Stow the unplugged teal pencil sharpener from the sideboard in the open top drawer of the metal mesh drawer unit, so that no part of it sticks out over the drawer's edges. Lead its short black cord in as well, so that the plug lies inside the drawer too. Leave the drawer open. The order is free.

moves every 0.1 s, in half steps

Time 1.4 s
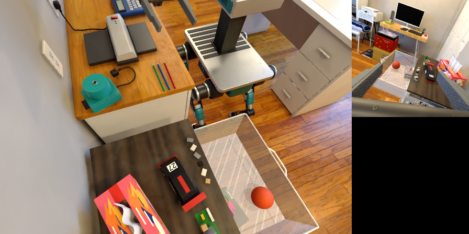C560 R501591388547528416416484448128e516497456

hold
R490502493502506498500
R479506487508514497500
R462512475514526495500
R448518466521534491500
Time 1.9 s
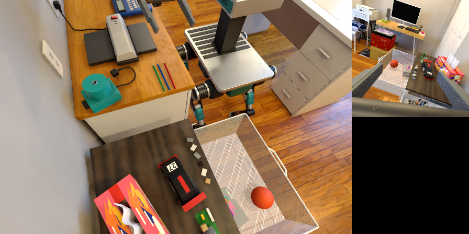C560 R499592386542531415413487452128e517497456

R441522460523540490500
R437524458523542490500
R435522459525544490500
R435522459525544492500
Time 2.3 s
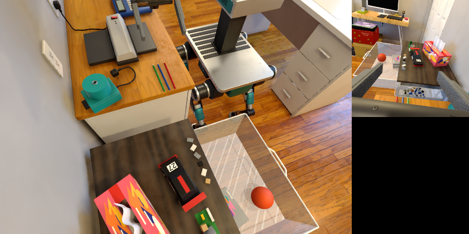C560 R490595380527539412405496469128e520494453

R434522461525544490500
R434522461525544492500
R434522463525544490500
R434522463525544490500
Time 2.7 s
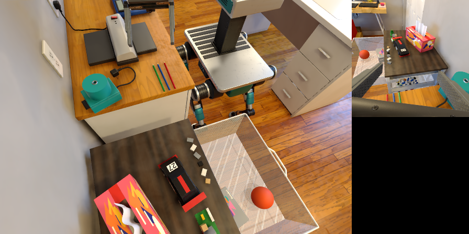C560 R479598373508550414400504494128e525492449

R436522464525544490500
R436522464525544492500
R438522464525544492500
R438522466525544492500
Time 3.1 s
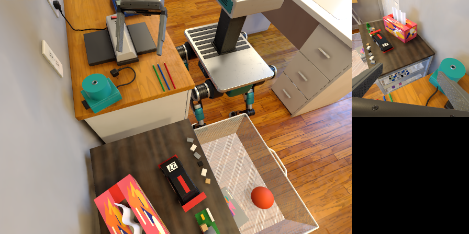C560 R469602367491562422402509519128e529491443

R438524468525544490500
R438524468525544490500
R438522468525544490500
R438522468525544492500
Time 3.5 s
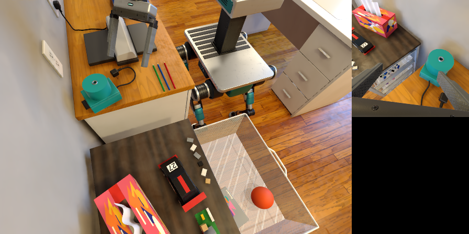C560 R459606361477573436411511543128e531493435

R438520468523544492500
R438520468523544492500
R440520468523546492500
R442520468525546492500
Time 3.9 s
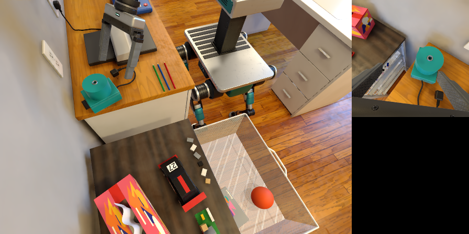C560 R448610356467583455426507567128e537501418

R448516470523542492500
R456514475521536493500
R469510484514526495500
hold
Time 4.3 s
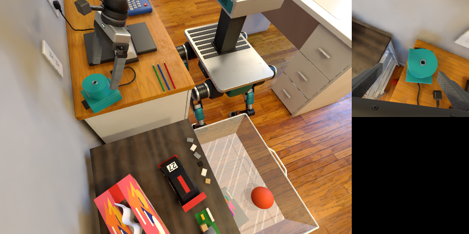C560 R440613351464589473442501581128e541516403

hold
hold
hold
R498502502
R483514511
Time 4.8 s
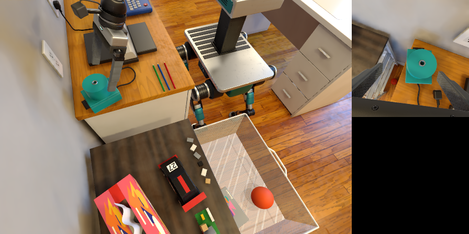C560 R439613351463590475444500583128e541518402

R468530522
R456550527
R450562523
R453572509
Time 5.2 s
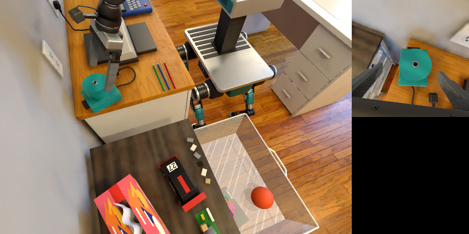C560 R434620354463590475444500583128e535522402

R460574495
R469568488
R477556486
R485536489
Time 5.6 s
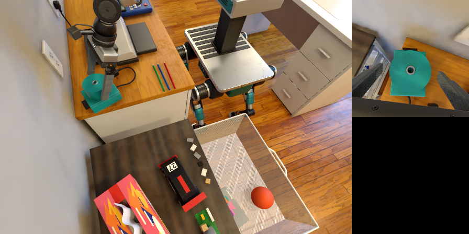C560 R428631353463590475444500583128e528532402

hold
hold
R500500500500500500460
R500500500500500500460
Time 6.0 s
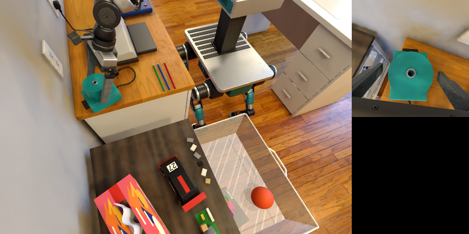C560 R427633352463590475444500583126e527535402

R500500500500500500460
R500500500500500500460
R500500502500500500460
R500500502500500500490
R500500502500500500490
R500500500500500500490
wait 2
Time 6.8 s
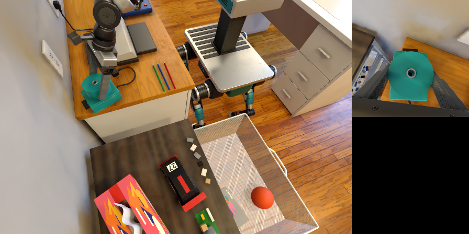C560 R427633352463590475444500583087e527535402

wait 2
R500470500
R500440500
R502396500
R504366498
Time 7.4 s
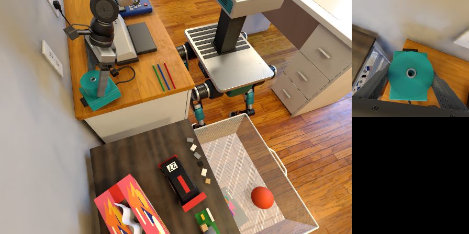C560 R427629352464590475444500583087e529531402

R516352497
R530350494500498502500
R545352491500496502500
R559360490500494500500
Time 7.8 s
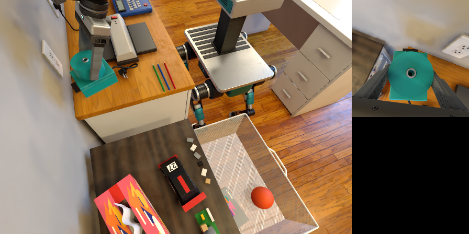C560 R431604351463590475443500582087e535519404

R569370489500494500500
R577380487500492500500
R573398487500492500500
R561418490
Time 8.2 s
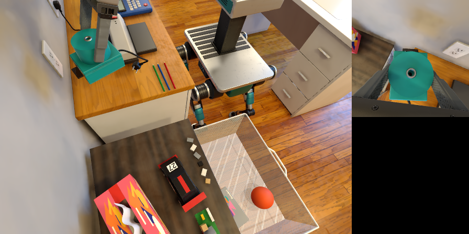C560 R442584350464590474440500580087e546507407

R539448493500496500500
R520472497
hold
hold
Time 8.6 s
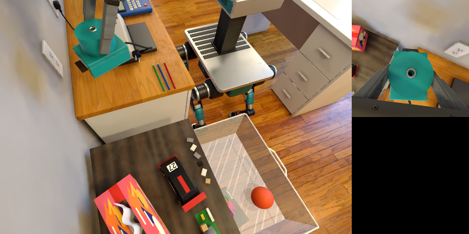C560 R447578349465590473439500579087e549503408

hold
hold
hold
hold
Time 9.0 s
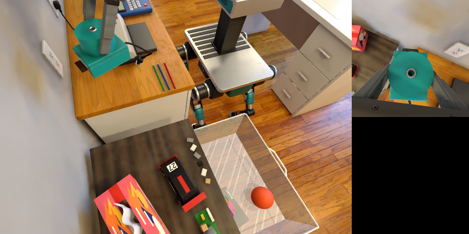C560 R447578349465590473439500579087e549503408

hold
hold
hold
hold
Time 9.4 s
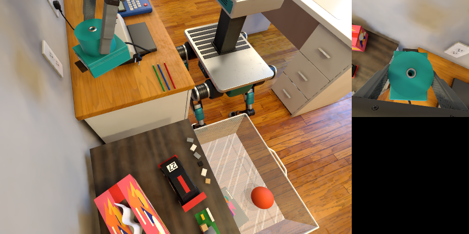C560 R447578349465590473439500579087e549503408

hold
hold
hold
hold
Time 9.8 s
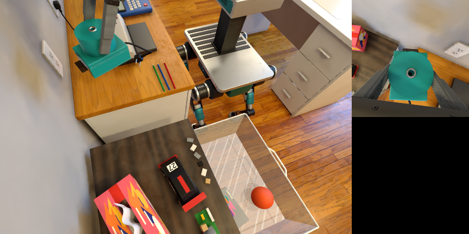C560 R447578349465590473439500579087e549503408

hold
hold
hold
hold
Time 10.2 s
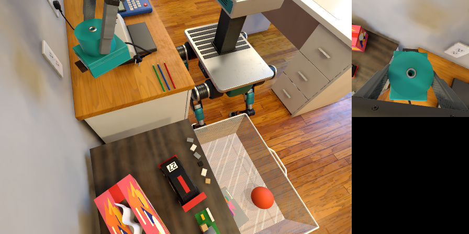C560 R447578349465590473439500579087e549503408

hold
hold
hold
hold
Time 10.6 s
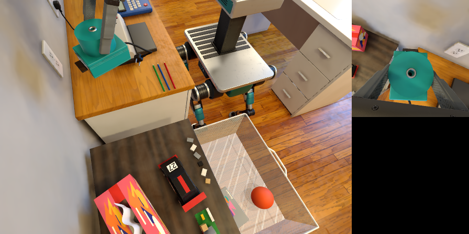C560 R447578349465590473439500579087e549503408

R525494490500492500500
R550496479500484500500
R583496466500476500500
R601496457500470500500
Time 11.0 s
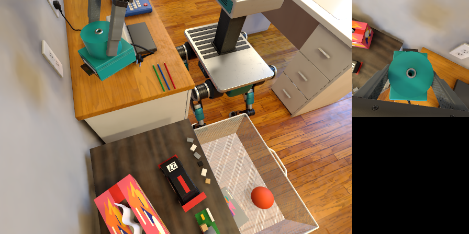C560 R453579346467590471434500575087e553501409

R618496448500464500500
R630498445500458500500
R636498443500456500500
R640498443500456500500
